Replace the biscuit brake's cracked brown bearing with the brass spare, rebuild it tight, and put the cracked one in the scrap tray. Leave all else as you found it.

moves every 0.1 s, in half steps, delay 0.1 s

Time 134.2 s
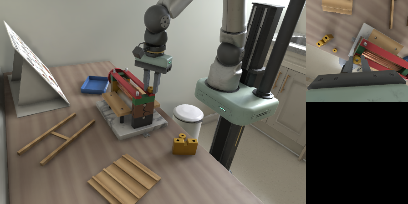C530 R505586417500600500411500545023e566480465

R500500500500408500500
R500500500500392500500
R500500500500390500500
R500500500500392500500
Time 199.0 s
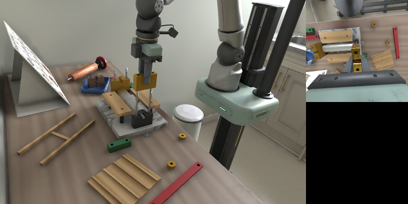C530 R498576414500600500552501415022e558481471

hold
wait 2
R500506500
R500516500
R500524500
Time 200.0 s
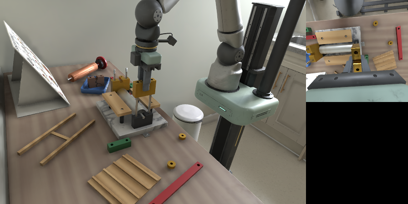C530 R498583413500600500552501414022e556482470

hold
hold
R500496502
R500498502
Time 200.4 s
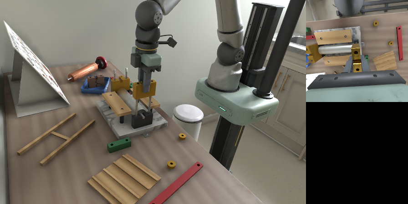C530 R498583413500600500552501414022e556482469

R500506500
R500518500
R500534500
R500546500
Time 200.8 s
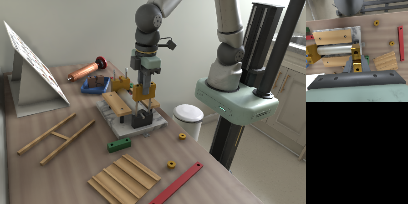C530 R498587414500600500552501414022e555483469

R500548500e475514493
R500546500
R500540500
R500532500
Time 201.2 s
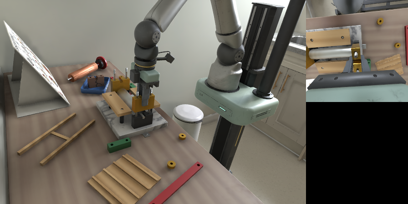C530 R498598414500600500552501414022e550486467

R500520502
R500512502
hold
hold
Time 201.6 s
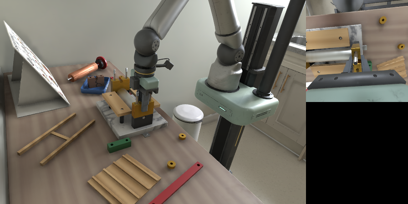C530 R498602414500600500552501414022e547488465

R500500500500500500518
hold
hold
hold
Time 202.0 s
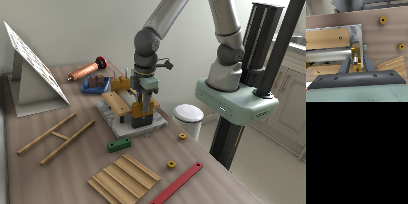C530 R498602414500600500552501414040e547488465

R502498500
R502486500
R500468500
R500446500
R498428502
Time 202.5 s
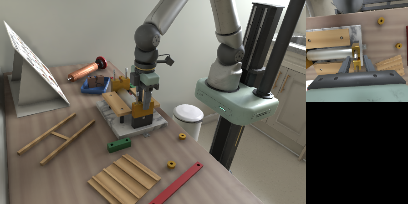C530 R498597414500600500552501414040e549487466

R493412511500498500500
R483408524500496500522
R466426549500494500500
R451452573502492498500
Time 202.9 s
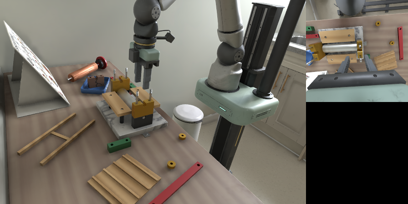C530 R496579417499600500554501416060e556482472

R442478586502488498500
R439494589502488500500
R439504591502488500500
R439512591502488498500
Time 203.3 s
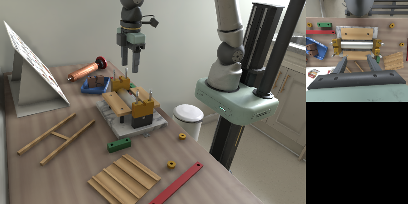C530 R483574436500600501561501420062e555481478

R439518591502490498500
R439522589502490500500
R441524588502488500500
R441526588502488500500
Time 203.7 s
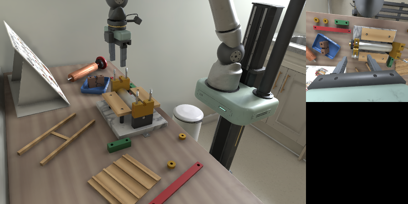C530 R470578456501600502567501426062e548484483

R440528586502488500500
R442530586502488500500
R441532588502490500500
R441534586500490500500e451536539
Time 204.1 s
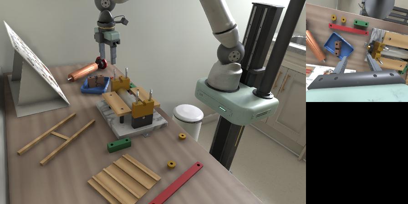C530 R457585476502600504574501433062e538489488

R442536584500490500500e451540541
R442536586502488500500e451544539
R442536584502488500500
R442538586502490500500
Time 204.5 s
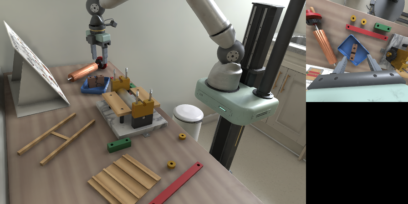C530 R444592495503600504579501439062e527498497

R442538586502490500500
R444540584502488500500
R444540582502490500500
R446538580500490500500
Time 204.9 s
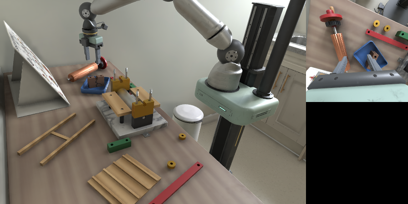C530 R431601514503600505584500446062e516511505

R456532564500492500500
R468524548502494500500
R480516529
R490510515500498500500
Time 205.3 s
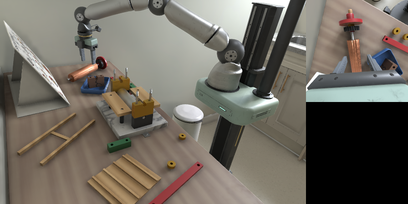C530 R422608526504600506587500451062e508527511

R495502507
hold
hold
hold
R500510500
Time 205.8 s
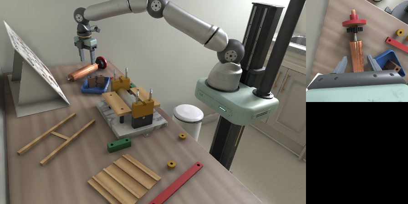C530 R421608528504600506587500452062e507530512

R500522502
R500534502
R500540502
R500540500
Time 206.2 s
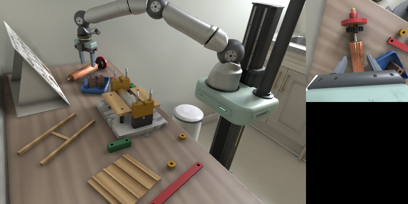C530 R421613528503600506587500451062e506532512

R498534500
R500522500
R500514500
hold
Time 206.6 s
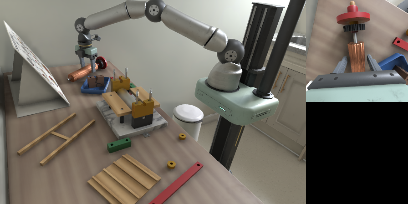C530 R421620528504600506587500451062e505535513

hold
R500500500500500500460
R500500500500500500460
R498500500500500502460
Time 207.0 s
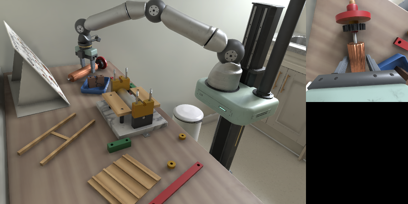C530 R421621528504600506587500451043e505535513

R500500500500500500490
R500500500500500500490
R500500500500500500490
hold
